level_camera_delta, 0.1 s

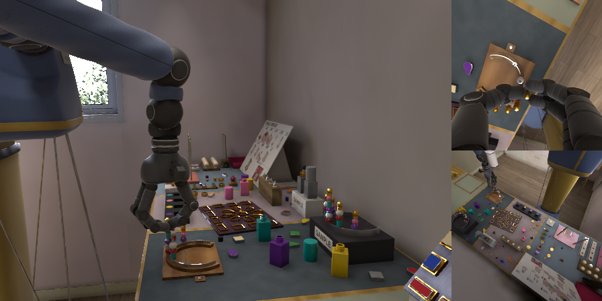R -140 293 752, -3 100 -2, -87 -4 -49, 1, tips 0 -14 159, 15 7 158, -15 13 160. Camera 393, 0 15 99, 100 1 0

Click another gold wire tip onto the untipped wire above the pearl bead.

R513505499500500500499t500504498i500501500m500493497
